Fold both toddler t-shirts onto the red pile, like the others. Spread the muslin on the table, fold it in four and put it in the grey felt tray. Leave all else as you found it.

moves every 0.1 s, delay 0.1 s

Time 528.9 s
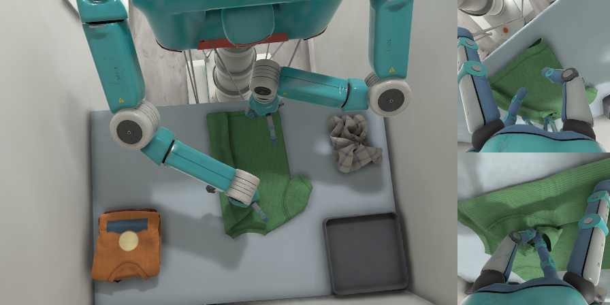C583 R511778253506600493575500566000t500496624i596500609m500505628r404500608e446708291 L524767312507598484596497529039t500526623i596500608m500474623r404500608e592715313

Rt500525480i497500502m500459468r504500504
Rt500535465i495500504m500449443r505500504
Rt500537465i494500505m500451442r505500504
Rt500536466i495500504r505500504
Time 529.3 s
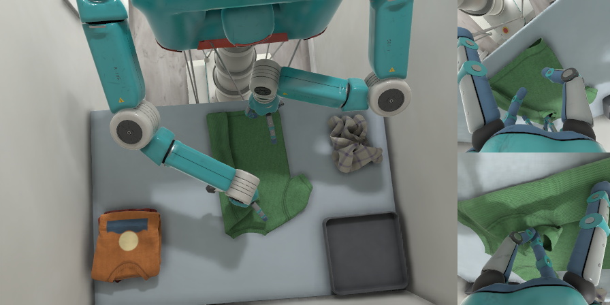C583 R511778253506600493575500566000t500496624i593500612m500501626r407500612e446708291 L524767312507598484596497529039t500526623i596500608m500474623r404500608e592715313

Ri495500504r505500504
Ri495500504r506500504
R500498501i494500504r506500504
R502495502r506500504
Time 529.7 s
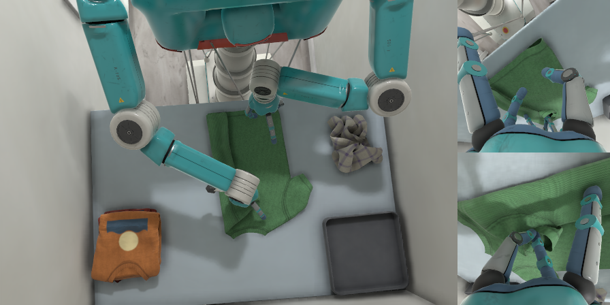C583 R511778253506600493575500566000t500497624i587500616m500502626r413500616e446708291 L524767312507598484596497529039t500526623i596500608m500474623r404500608e592715313

R503493503i498500501r506500503
R504492504i498500501r505500503
R504492504i497500502
R504492504501501500500t500534468i496500502r504500502
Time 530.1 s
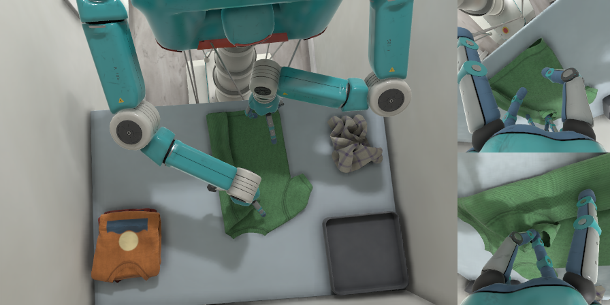C583 R512776254506600493575500566000t500497624i583500618m500502626r420500620e446708291 L524767312507598484596497529039t500526623i596500608m500474623r404500608e592715313

R503493504r503500501
R502496502500500500500i499500500r502500501
R500498501t500501499i502500499m500499498r496500498
Ri508500495m500501497r489500494
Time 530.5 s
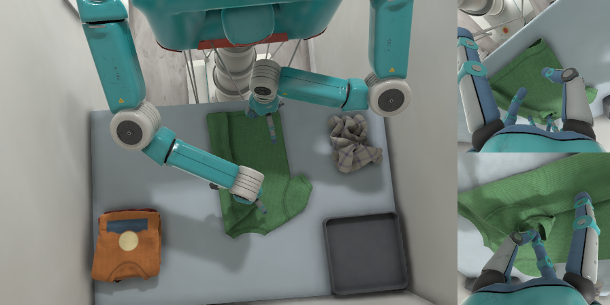C583 R513774255506600494575500566000t500497624i580500620m500502626r423500621e446707291 L524767312507598484596497529039t500526623i596500608m500474623r404500608e592715313

Ri511500493m500498495r487500492
Rt500511492i501500499m500482485r498500498
Rt500514491i494500503m500477483r505500503
Rt500511492i494500504m500480486r506500504
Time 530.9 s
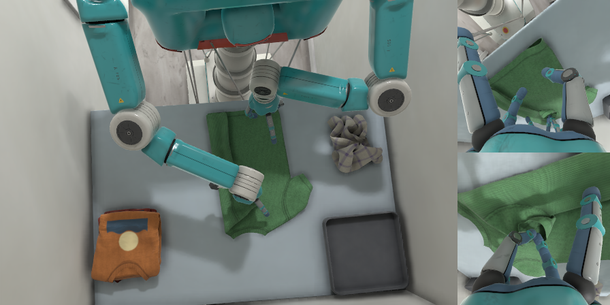C583 R513774255506600494575500566000t500498622i586500616m500506625r414500616e446707291 L524767312507598484596497529039t500526623i596500608m500474623r404500608e592715313

Rt500506496i494500503m500486491r506500503
Rt500500499i494500503m500494496r506500503
Ri497500502r502500501
R499499500t500500499i501500500m500495497r499500499
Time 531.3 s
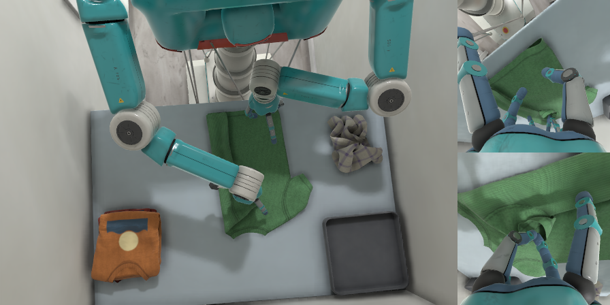C583 R513774255506600494575500566000t500497622i578500620m500506624r421500621e446707291 L524767312507598484596497529039t500526623i596500608m500474623r404500608e592715313

R495500497t500495500i507500496m500501498r492500496
R493501495t500488501i511500493m500509500r489500493
R495502497t500486501i511500493m500513500r486500490
R498504499499499500500i511500492m500511501r490500491
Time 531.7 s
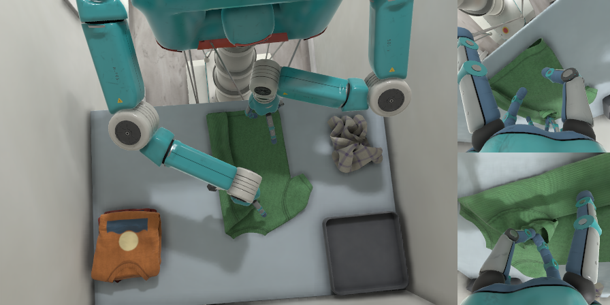C583 R511775253506600494575500566006t500489622i586500617m500509623r412500616e445707290 L524767312507598484596497529039t500526623i596500608m500474623r404500608e592715313

R499507500t500496500i509500493r491500492
R499507500i505500496m500502500r492500493
hold
Rt500501500i502500498r497500497
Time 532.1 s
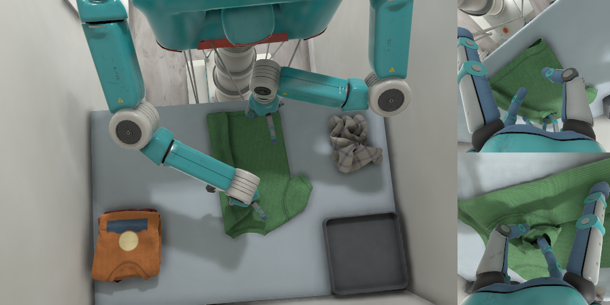C583 R511777253506600493575500566022t500482623i594500610m500518624r407500612e445708291 L524767312507598484596497529039t500526623i596500608m500474623r404500608e592715313

R500499501m500499499r497500497
Rm500499500
Rm500499500r498500498
Rt500501500m500499500
hold
R500500501r498500498
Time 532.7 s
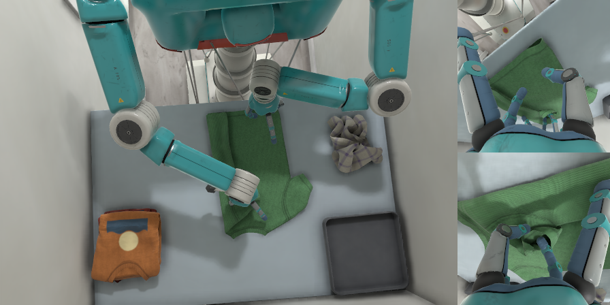C583 R511778253506600493575500566019t500484623i596500608m500516623r407500611e445708291 L524767312507598484596497529039t500526623i596500608m500474623r404500608e592715313

R500501501r498500498
R500501500
R500500500r498500498
R500500501r496500496
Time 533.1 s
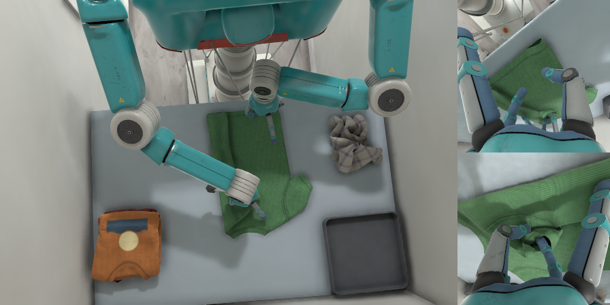C583 R511779253506600493575500566018t500484623i596500608m500516623r408500612e446709291 L524767312507598484596497529039t500526623i596500608m500474623r404500608e592715313

R500501501
hold
R500500500
hold
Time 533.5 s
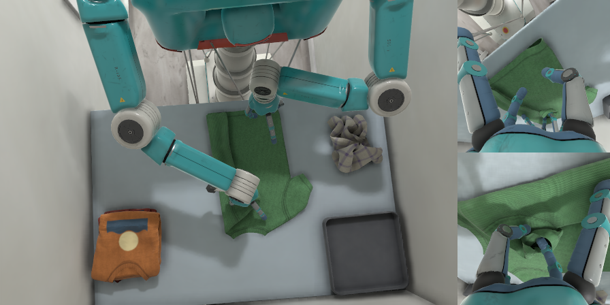C583 R511779253506600493575500566018t500484623i596500608m500516623r408500612e446709292 L524767312507598484596497529039t500526623i596500608m500474623r404500608e592715313

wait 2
Rt500501501m500497500
Rt500504501m500495500
R500500501m500495500
R500501501t500506500m500495500
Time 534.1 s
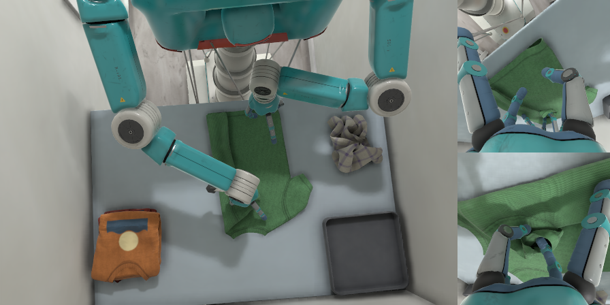C583 R511779253506600493575500566015t500485623i596500608m500514623r408500612e446709292 L524767312507598484596497529039t500526623i596500608m500474623r404500608e592715313

Rt500506500m500494500
Rt500506500m500494500
R499501501t500506499m500494499
Rt500507499m500493500
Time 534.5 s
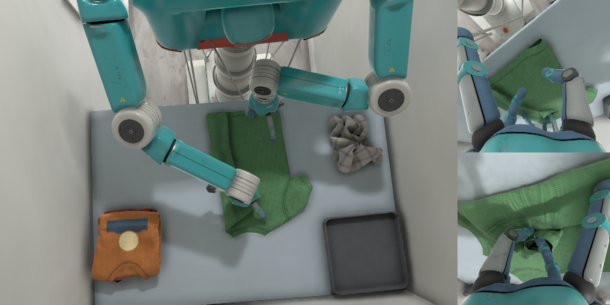C583 R511780253506600493575500566004t500492624i596500608m500509624r408500612e446709292 L524767312507598484596497529039t500526623i596500608m500474623r404500608e592715313

Rt500507499m500492501
Rt500513493i498500501m500482489r497500497
R499502500t500527479i495500504m500464468r499500499
Rt500538465i495500504m500454445r502500501
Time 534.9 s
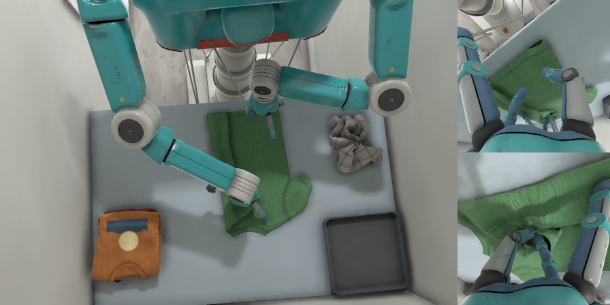C583 R511779253506600493575500566000t500493625i595500609m500506626r408500612e446709292 L524767312507598484596497529039t500526623i596500608m500474623r404500608e592715313

Ri495500504r504500503
R499501501i495500504r504500503
Ri495500504r502500502
Ri494500504
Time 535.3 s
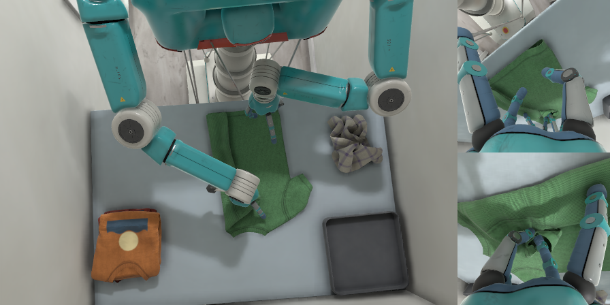C583 R511779253506600493575500566000t500494624i590500613m500507625r414500617e446709292 L524767312507598484596497529039t500526623i596500608m500474623r404500608e592715313

Ri494500504
Ri494500504r501500500
Ri494500503r501500501
Ri494500503r503500501
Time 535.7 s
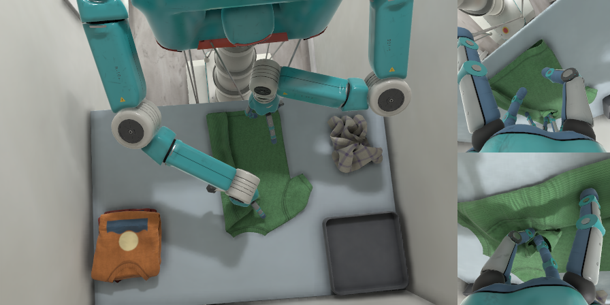C583 R511779253506600493575500566000t500494624i583500618m500507625r415500618e446709292 L524767312507598484596497529039t500526623i596500608m500474623r404500608e592715313

Ri494500503r504500502
Ri494500503r503500501
Rr504500502
Ri494500503r505500502
hold
Rr504500502
hold
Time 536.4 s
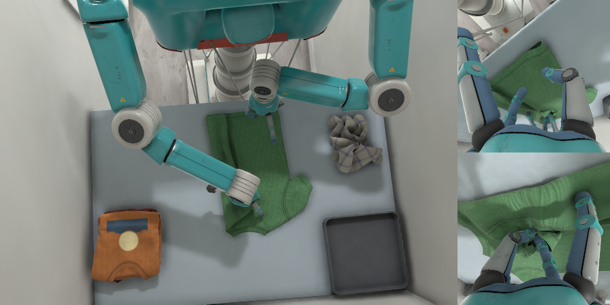C583 R511779253506600493575500566000t500494624i580500620m500507625r423500621e446709292 L524767312507598484596497529039t500526623i596500608m500474623r404500608e592715313

R500499500
R500498501
R501497503
R502495503500501500500
R503494503
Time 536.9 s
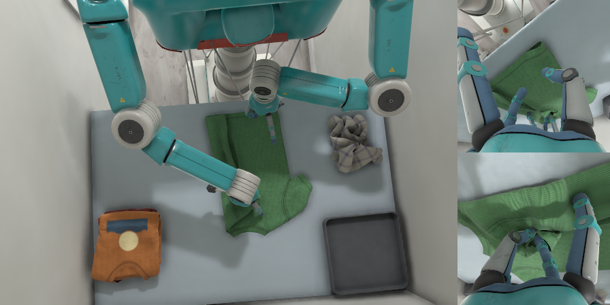C583 R511779254505600493575500566000t500494624i577500621m500507625r425500622e446708292 L524767312507598484596497529039t500526623i596500608m500474623r404500608e592715313

R503492504
R503492504
hold
R501497501
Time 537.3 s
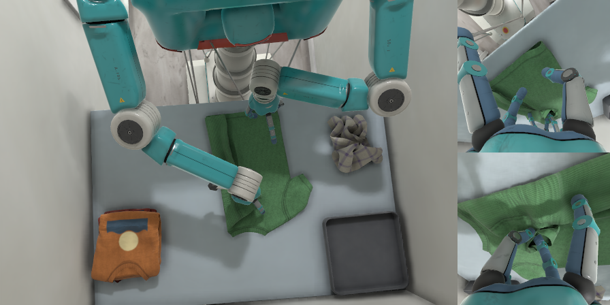C583 R512776255505600493575500566000t500494624i575500622m500507625r425500622e446708291 L524767312507598484596497529039t500526623i596500608m500474623r404500608e592715313

hold
hold
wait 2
R500498502
R502496503
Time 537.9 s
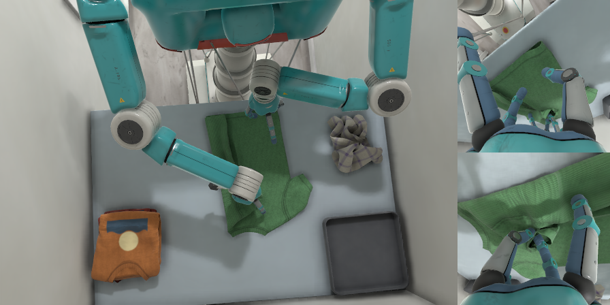C583 R512776255505600493575500566000t500494624i575500622m500507625r425500622e446708291 L524767312507598484596497529039t500526623i596500608m500474623r404500608e592715313

R503494503
R505493504
R506494506
R507495507
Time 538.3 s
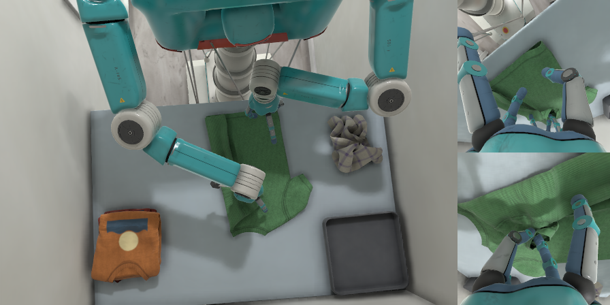C583 R514774257505600493575500566000t500494624i575500622m500507625r425500622e447708291 L524767312507598484596497529039t500526623i596500608m500474623r404500608e592715313

R507496507
R508498507
R508500508500500499500
R507501508
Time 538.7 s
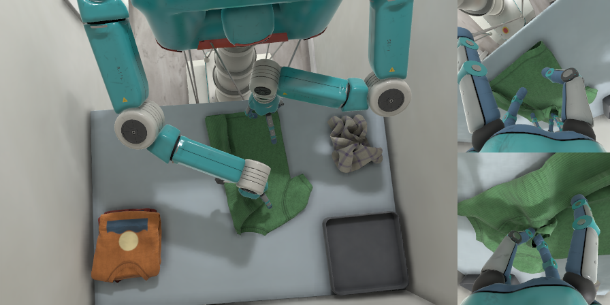C583 R518773259506600493575500566000t500494624i575500622m500507625r425500622e449708292 L524767312507598484596497529039t500526623i596500608m500474623r404500608e592715313

R506502507
R506502506501499500500
R505502505
R503501504
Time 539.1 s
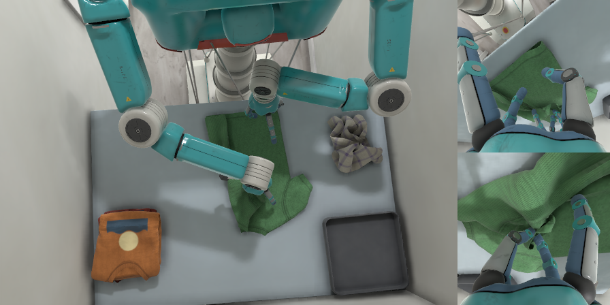C583 R520775262506600494575499566000t500494624i575500622m500507625r425500622e450709292 L524767312507598484596497529039t500526623i596500608m500474623r404500608e592715313

R501501502
hold
hold
R500498501
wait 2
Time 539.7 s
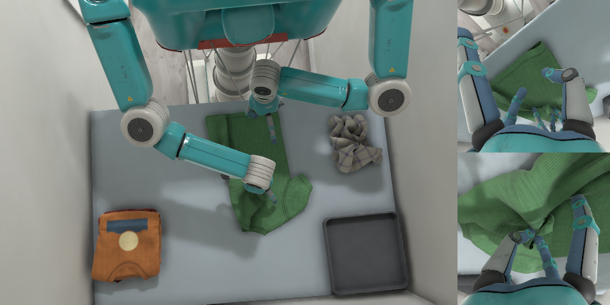C583 R521775262506600494575499566000t500494624i575500622m500507625r425500622e451709293 L524767312507598484596497529039t500526623i596500608m500474623r404500608e592715313

R498497499
R495495498
R492492496
R490490494
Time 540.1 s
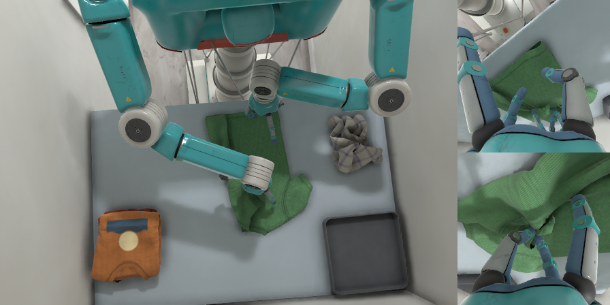C583 R519774261506600494575499566000t500494624i575500622m500507625r425500622e449708292 L524767312507598484596497529039t500526623i596500608m500474623r404500608e592715313

R488488493499501500500
R486488493
R485490494500501500500
R485491494500502500500
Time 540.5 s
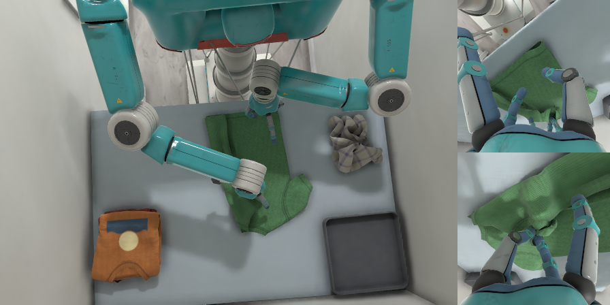C583 R514770258506600493575500566000t500494624i575500622m500507625r425500622e445707290 L524767312507598484596497529039t500526623i596500608m500474623r404500608e592715313

R483492494500503500500
R482493495501504500500
R482493496501505501500
R482494496501505501500
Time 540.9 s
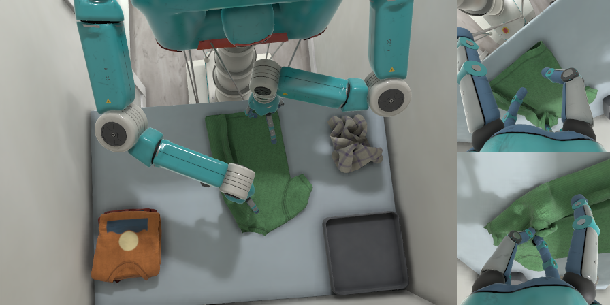C583 R505767255505600494579499561000t500494624i575500622m500507625r425500622e437706289 L524767312507598484596497529039t500526623i596500608m500474623r404500608e592715313

R482495496501505500500
R481497496501505500500
R481498497500505500500
R481500498500506500500
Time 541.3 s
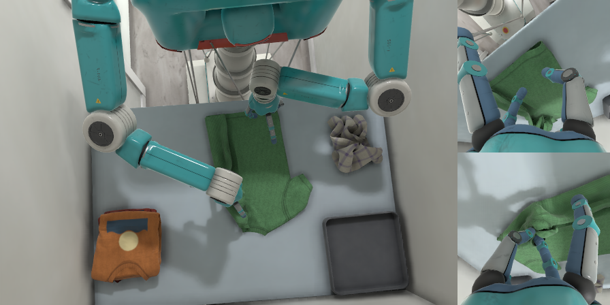C583 R497766253505600495584499555000t500494624i575500622m500507625r425500622e430706289 L524767312507598484596497529039t500526623i596500608m500474623r404500608e592715313

R481502498501506501500
R482503497501505501500
R483503498500505501500
R485503499500505500500
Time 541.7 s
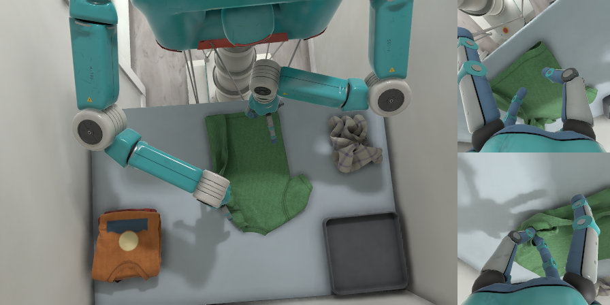C583 R490767252503600495588499548000t500494624i575500622m500507625r425500622e424707290 L524767312507598484596497529039t500526623i596500608m500474623r404500608e592715313

R488503499500504500500
R492502500
R496500501500501500500
R499499501
